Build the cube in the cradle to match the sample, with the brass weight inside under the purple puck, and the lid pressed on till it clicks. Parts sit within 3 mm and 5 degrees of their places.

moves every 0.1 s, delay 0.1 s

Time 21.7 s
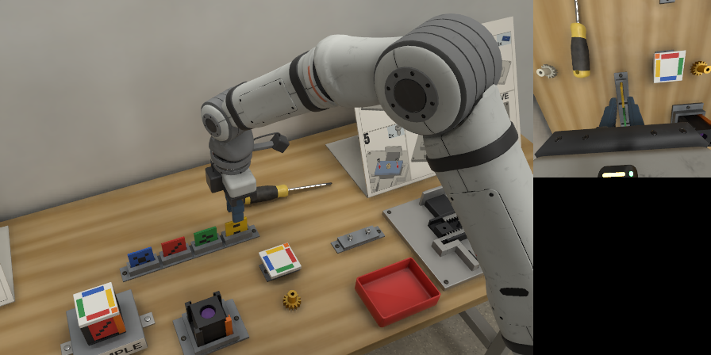C544 R484678412500600500539500408019e540568359

R501515500
R500510500
hold
R500501500
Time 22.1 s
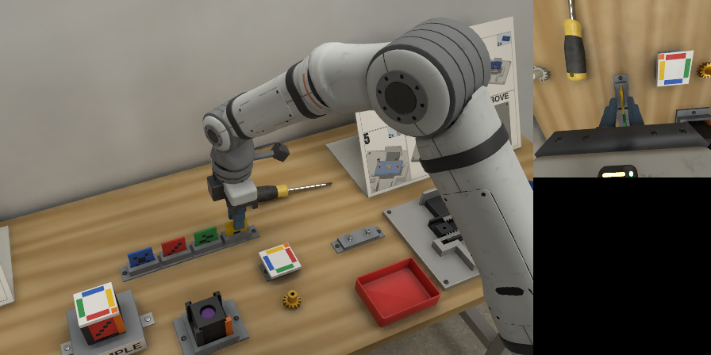C544 R484684412500600500539500408019e539570361

R500500500500500500482
hold
hold
R500499500
hold
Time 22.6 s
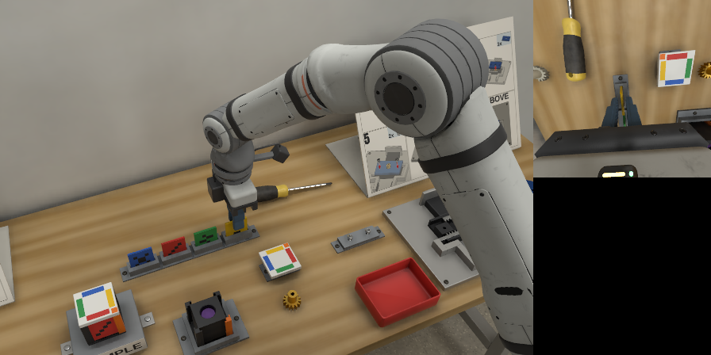C544 R484684412500600500539500408009e538570361

hold
hold
hold
R500492500
R500483499500499500500
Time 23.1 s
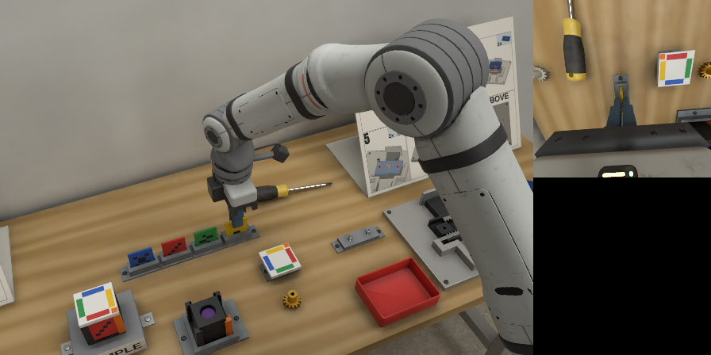C544 R484684412500600500539500408003e538570361

R500468496500491500500
R500458489500481500500
R499461474500469500500
R498473459500460500500
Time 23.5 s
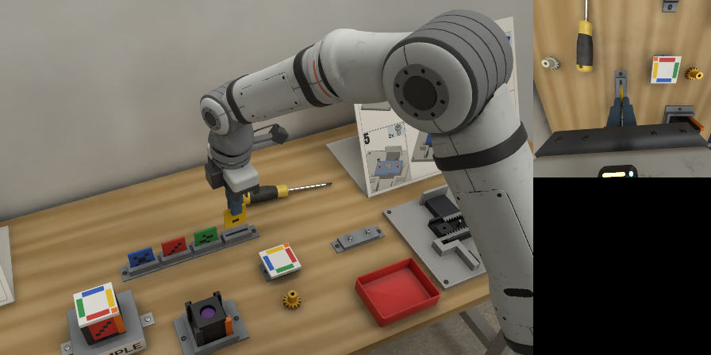C544 R484672410500600500552501414003e543565356

R497486453499456499500
R498494452499455499500
R498498453499455500500
R498500452499455500500
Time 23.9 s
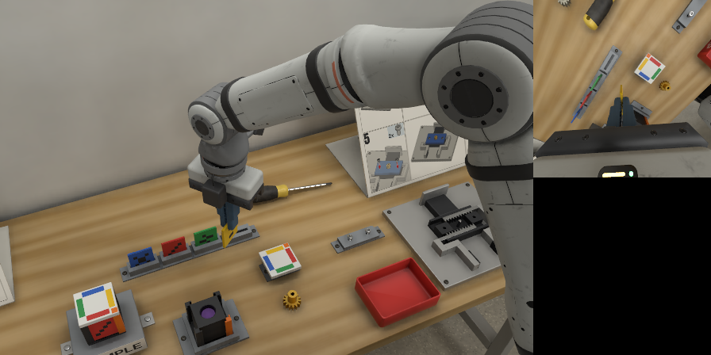C544 R482664391500600501592500462003e547558344

R497502450499457500500
R497505451499460500500
R498508463499471500500
R499510478500484500500
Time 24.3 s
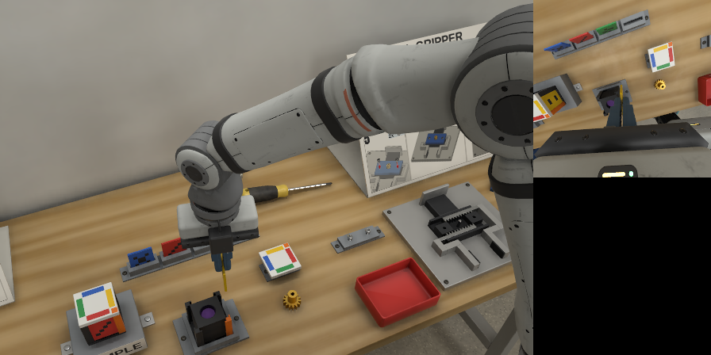C544 R481665370500600500597500525003e549555335

R500509491500493500500
R500506497
R500503500
hold
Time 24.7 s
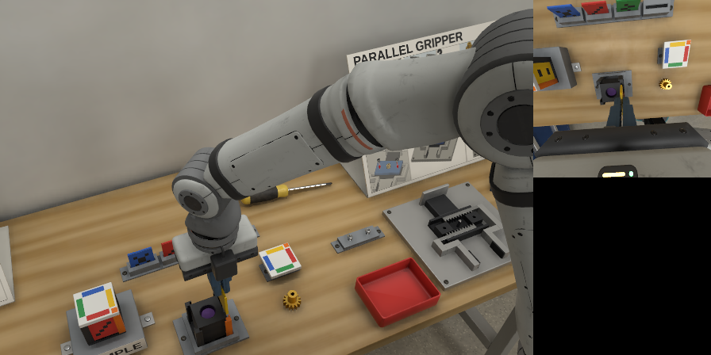C544 R480669364500600500592500540003e548555333

hold
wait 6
R500500500
R500501500
R500503500499500500500
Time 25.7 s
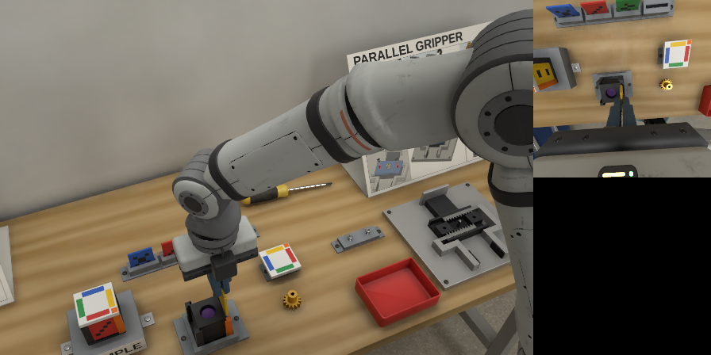C544 R480669364500600500592500540003e548555333

R500505500
R500505500
R500505500
R500505500
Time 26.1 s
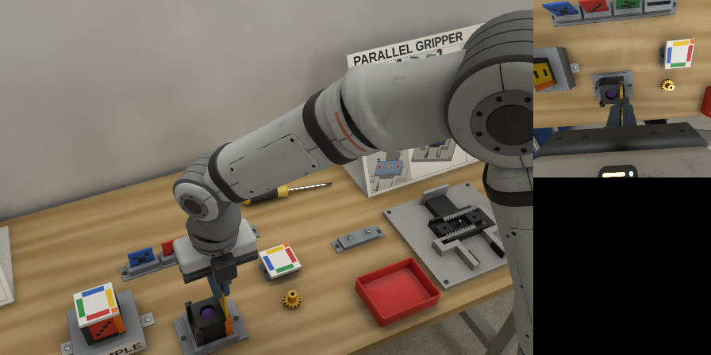C544 R480671364500600500592500540003e547555334

R500506500
R500505500
R500505500
R500505500
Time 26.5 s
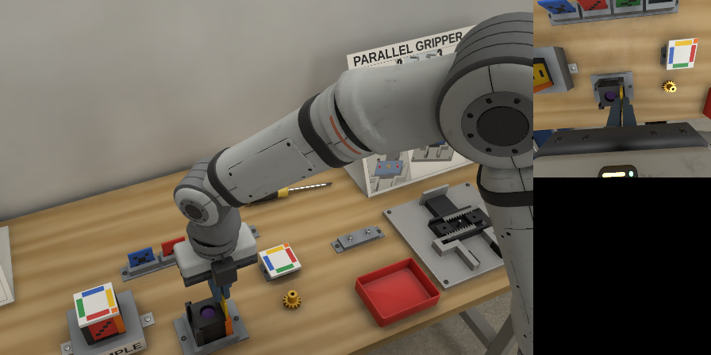C544 R480673364500600500592500540003e546556334

R500505500
R501504499
R501505499
R500505500
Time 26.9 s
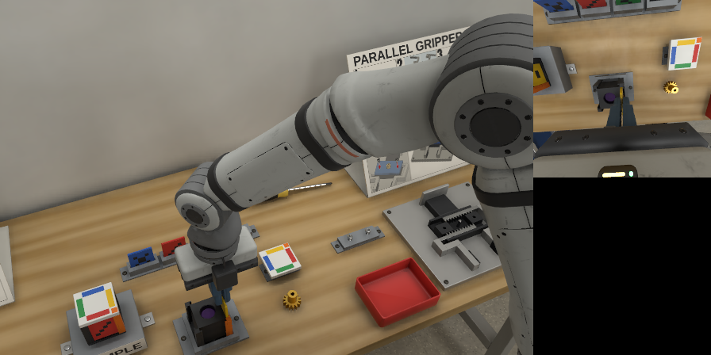C544 R480675364500600500592500540003e545557335

R500505500
R500505500
R500505500
R500505499
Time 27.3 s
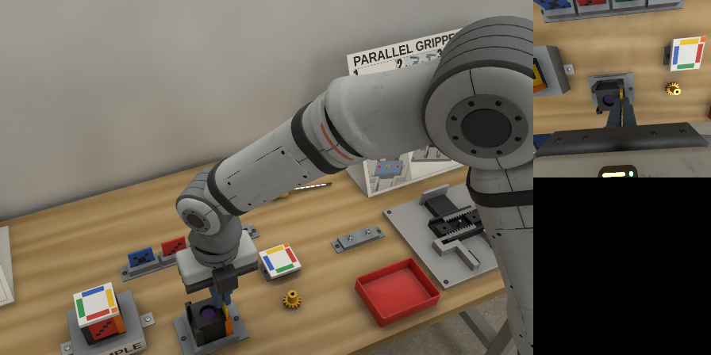C544 R480678364500600500592500540003e543557335

R500505499
R500504500500500500515
hold
hold
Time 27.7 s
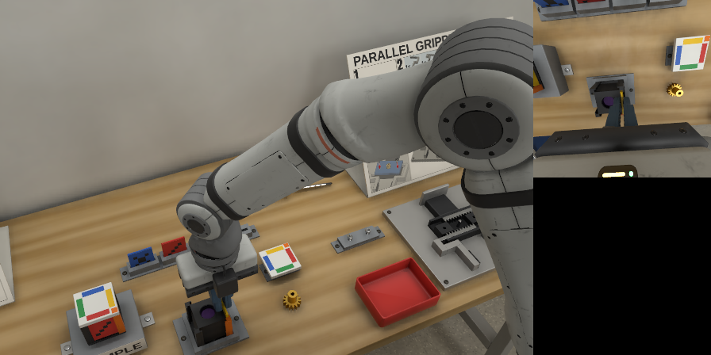C544 R480680364500600500592500540010e542558336

hold
hold
hold
R499492502500503500500
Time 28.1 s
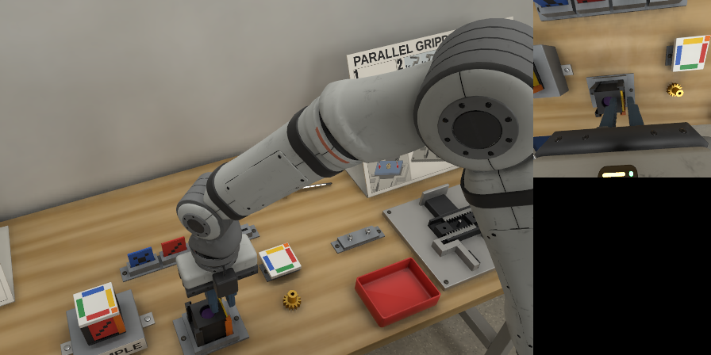C544 R480680364500600500592500540018e542558336

R496486506500508500500
R487486517500521500500
R478490529500535500500
R474495536500544500500
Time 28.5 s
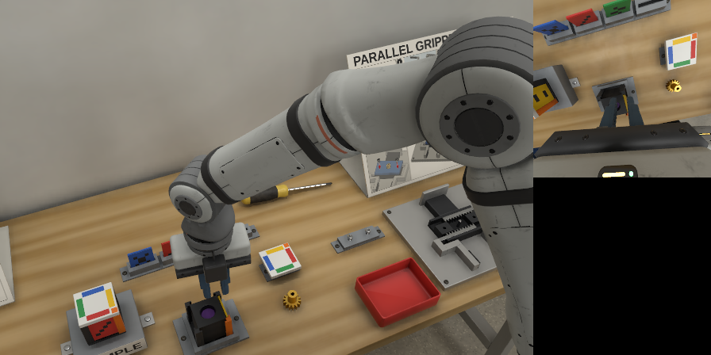C544 R477675369500600500598500518018e543558337

R474498536501548500500
R475499534501549500500
R475500534501549500500
R474502535500548500500
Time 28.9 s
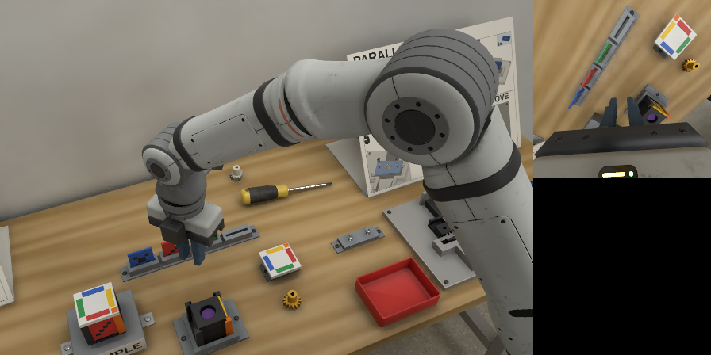C544 R466674385500600500586500449018e535565345

R474505535500545500500
R480508528501534500500
R487509517501521500500
R494507507501510500500
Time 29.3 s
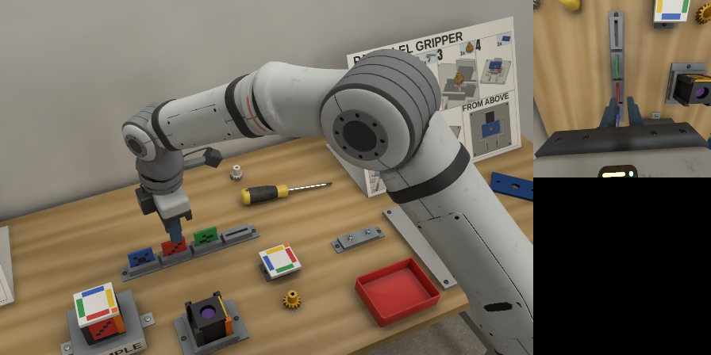C544 R456676399500600500544499410018e527575353

R498505503
hold
hold
hold
hold
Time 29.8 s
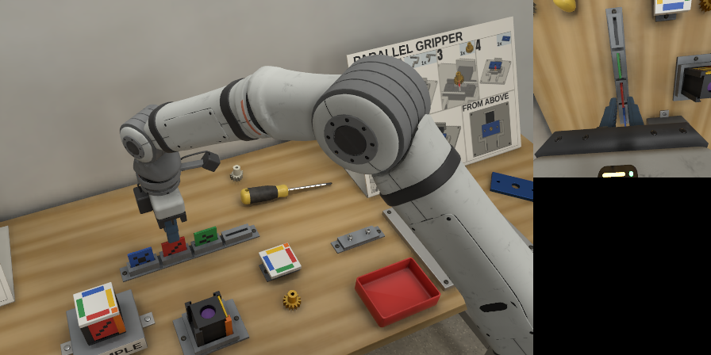C544 R455678400500600500539500408018e525577355

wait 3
R500508500
R501516500
R501516500
R500509500
